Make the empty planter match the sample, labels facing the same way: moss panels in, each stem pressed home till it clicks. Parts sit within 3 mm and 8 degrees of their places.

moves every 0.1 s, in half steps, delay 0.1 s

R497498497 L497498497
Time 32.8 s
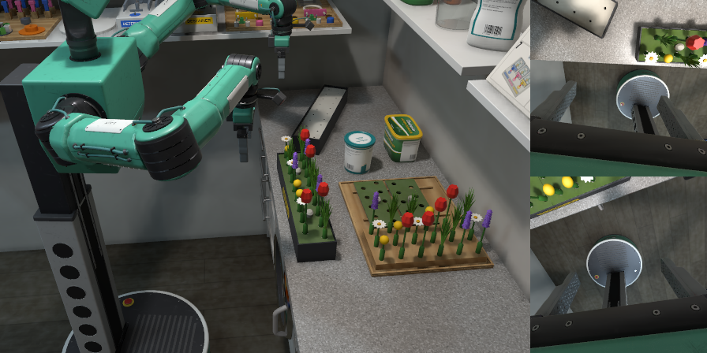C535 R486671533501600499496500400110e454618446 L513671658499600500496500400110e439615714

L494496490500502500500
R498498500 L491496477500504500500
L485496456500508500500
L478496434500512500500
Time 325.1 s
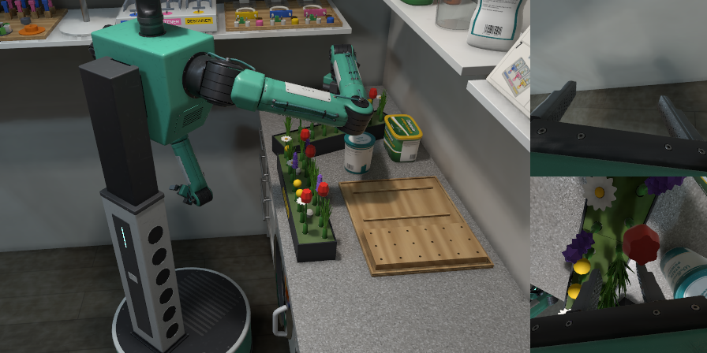C535 R567716679500600500582500442047e564674587 L400841717447544572575565516110e400731702

R502422499
R508428500501498498500e509460511
R515450500501490496500e510456503
R519472499504482493500e506470493
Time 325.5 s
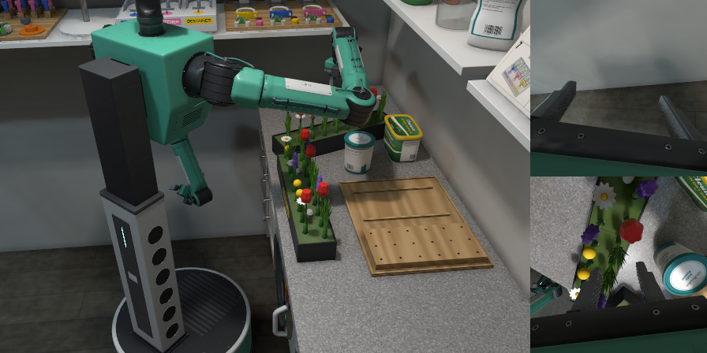C535 R568700679500600500582500443047e566667588 L400841717447544572575565515110e400731702

R521486498507474492500
R521494498509470490500
R525498499510468488500
R527502500508466488500
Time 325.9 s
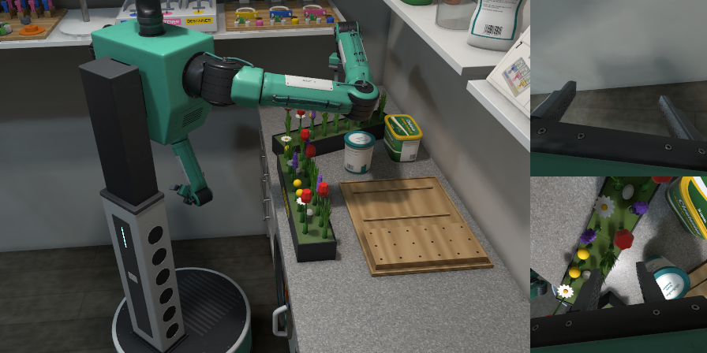C535 R573696678506600506591497459047e567663585 L400841717447544572575565516110e400731702

R529504500508466486500
R529506500510468488500
R530508498510466488500
R528508498512466489460
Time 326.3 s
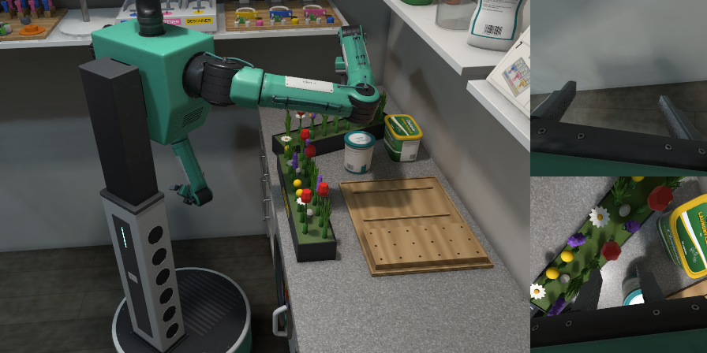C535 R580697678513598514598490483047e567663580 L400841717447544572575565515110e400731702

R525508499513468491460
R522510502514468494461
R520514502514468494500
R518514501514468494500
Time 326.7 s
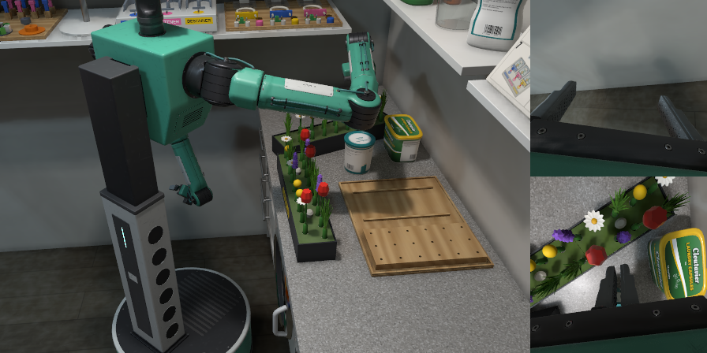C535 R586699678514596525599484504006e566664573 L400841717447544572575565516110e400731702

R516514501514466494500
R514516502514466494500
R510518501512470495500
R510520501512472495500
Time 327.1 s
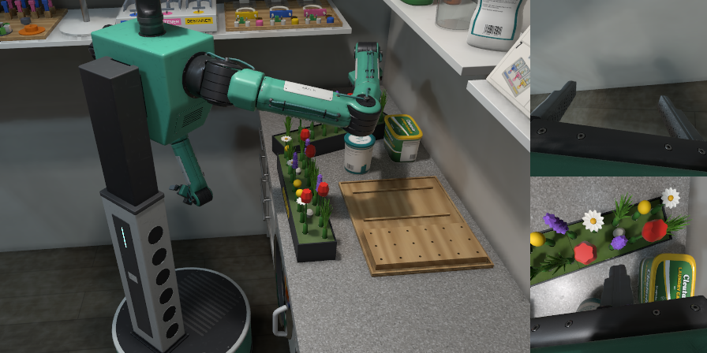C535 R591704679510591540593477530000e565666567 L400841717447544572575565516110e400731702

R513534500507482496500
R516552496
R518574497
R515588498
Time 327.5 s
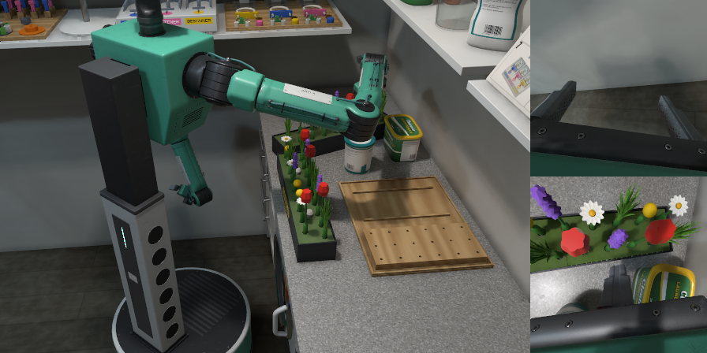C535 R594710679506589546587473541000e564669565 L400841717447544572575565516110e400731702

R509584498
R502570499
R499548498
R496526499
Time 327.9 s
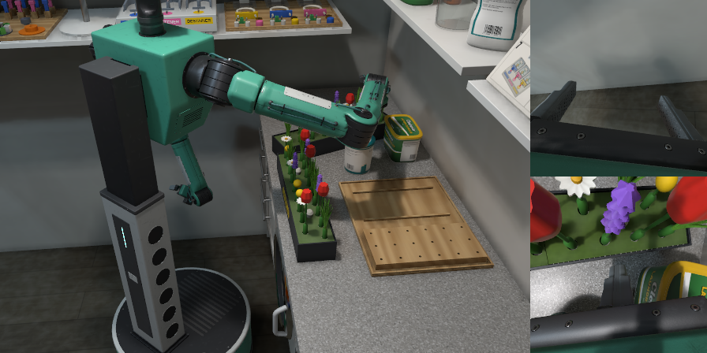C535 R598729679506589546587473541000e562675566 L400841717447544572575565515110e400731702

R496512499
hold
hold
hold
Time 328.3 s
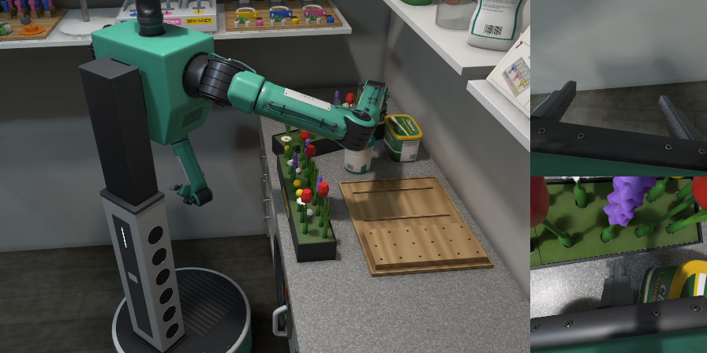C535 R598735679506589546587473541000e562677567 L400841717447544572575565516110e400731702

R499506504
R499518510
R497528516
R496530520
R493520523
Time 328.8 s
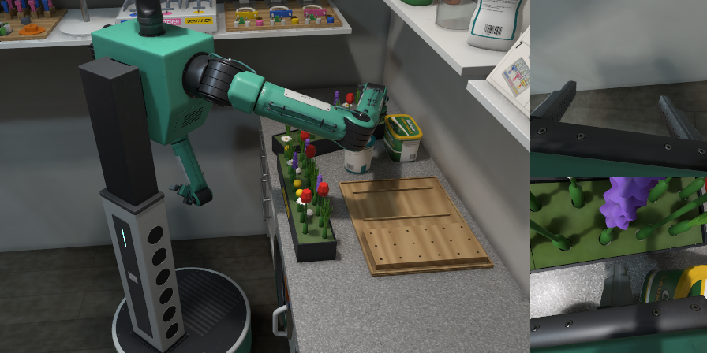C535 R598739681506589546587473541000e562679569 L400841717447544572575565516110e400731702

R490508528502496501500
R485502546502490501500
R480496563502486501500
R473494571504484501500
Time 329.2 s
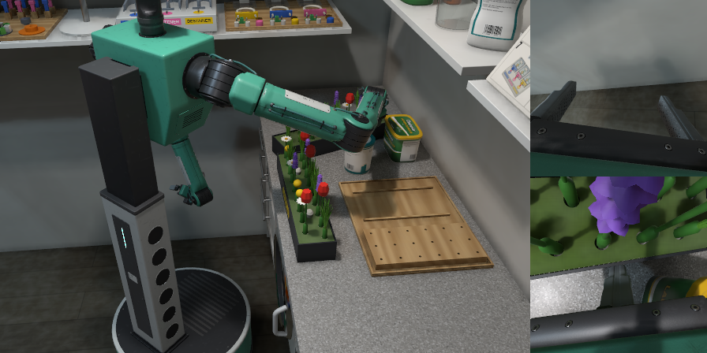C535 R599743684505589545586473543000e561681574 L401840717447544572575565515110e400731702

R468494574506482502500
R470492566504482501500
R468492566504482501500
R466494565504482501500
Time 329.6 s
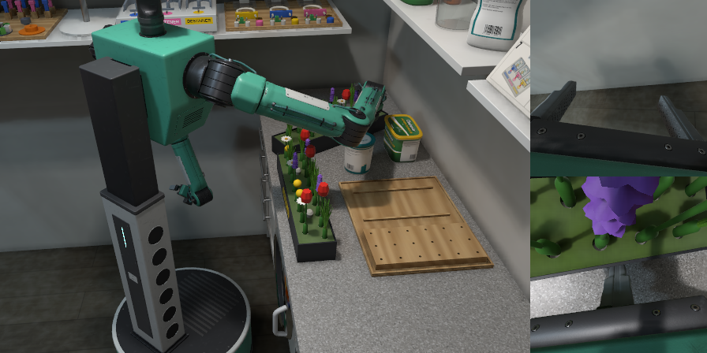C535 R597743694501589545582473551000e561683585 L401841717447544572575565515110e400731702

R465492565504482501500e493502558
R465492556504486501500
R473494544504490501500
R474494532505492504500
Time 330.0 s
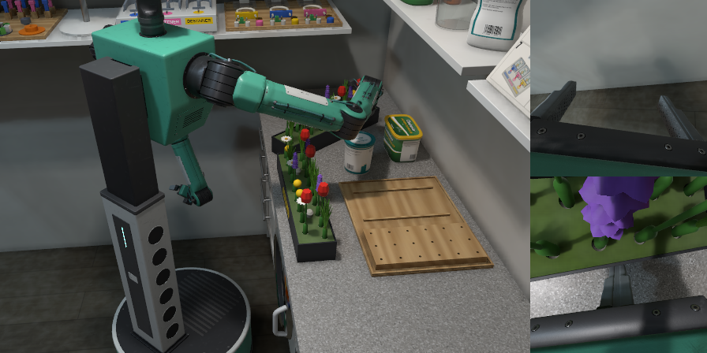C535 R594743705496590544575473561000e560683595 L400841717447544572575565516110e400731702

hold
hold
hold
hold
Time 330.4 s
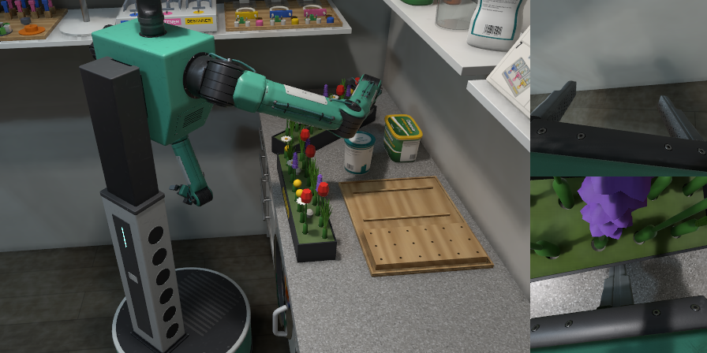C535 R593743707494589544573473563000e559684598 L400840717447544572575565516110e400731702

hold
R478494525504494501500
R472496538503488503500
R463494550503484503500
